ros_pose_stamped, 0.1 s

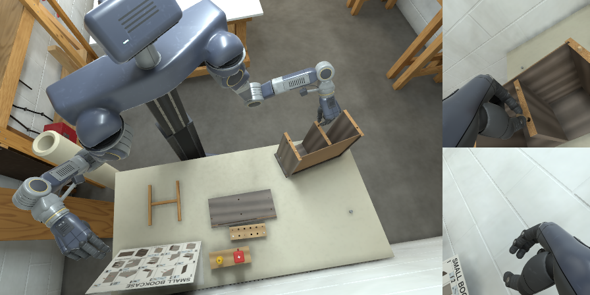R 297 -411 1335, 52 -1 -86, 82 27 50, 30, tips 15 24 124, 23 69 125, 6 69 126, -10 40 66, -21 39 59. L 341 530 1084, 1 -1 -100, -98 22 -1, 0, tips 16 -38 125, 16 -56 126, 6 -44 65, -10 -42 58, -22 -42 52. Base. Camera 536 -85 2031, -36 18 -91, 59 80 -8
right_pose: {position: {x: 0.2967, y: -0.4108, z: 1.3346}, orientation: {x: 0.581, y: 0.768, z: 0.159, w: 0.216}}
right_gripper: {position: 0.0297}
right_thumb: {thumb_x: 0.0151, thumb_y: 0.0245, thumb_z: 0.1244}
right_index: {index_x: 0.0234, index_y: 0.0692, index_z: 0.1254}
right_middle: {middle_x: 0.0062, middle_y: 0.0691, middle_z: 0.1255}
right_ring: {ring_x: -0.0099, ring_y: 0.0398, ring_z: 0.0657}
right_little: {little_x: -0.0213, little_y: 0.0388, little_z: 0.0595}
left_pose: {position: {x: 0.3415, y: 0.5299, z: 1.0835}, orientation: {x: -0.626, y: 0.780, z: -0.004, w: 0.001}}
left_gripper: {position: 0.0000}
left_thumb: {thumb_x: 0.0157, thumb_y: -0.0384, thumb_z: 0.1247}
left_index: {index_x: 0.0162, index_y: -0.0562, index_z: 0.1256}
left_middle: {middle_x: 0.0064, middle_y: -0.0443, middle_z: 0.0647}
left_ring: {ring_x: -0.0097, ring_y: -0.0420, ring_z: 0.0576}
left_little: {little_x: -0.0219, little_y: -0.0416, little_z: 0.0524}
base: {forward: 0.0000, left: 0.0000, turn_left: 0.000}

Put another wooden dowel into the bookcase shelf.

right_pose: {position: {x: 0.2966, y: -0.4108, z: 1.3347}, orientation: {x: 0.582, y: 0.768, z: 0.160, w: 0.216}}
right_gripper: {position: 0.0301}
right_thumb: {thumb_x: 0.0151, thumb_y: 0.0246, thumb_z: 0.1244}
right_middle: {middle_x: 0.0062, middle_y: 0.0692, middle_z: 0.1255}
right_ring: {ring_x: -0.0099, ring_y: 0.0399, ring_z: 0.0658}
right_little: {little_x: -0.0211, little_y: 0.0390, little_z: 0.0586}
left_pose: {position: {x: 0.3402, y: 0.5307, z: 1.0801}, orientation: {x: -0.626, y: 0.780, z: -0.005, w: 0.001}}
left_thumb: {thumb_x: 0.0171, thumb_y: -0.0465, thumb_z: 0.1223}
left_index: {index_x: 0.0173, index_y: -0.0485, index_z: 0.1228}
left_middle: {middle_x: 0.0063, middle_y: -0.0443, middle_z: 0.0645}
left_ring: {ring_x: -0.0098, ring_y: -0.0418, ring_z: 0.0576}
left_little: {little_x: -0.0215, little_y: -0.0412, little_z: 0.0528}
base: {forward: 0.0000, left: -0.0001, turn_left: 0.000}
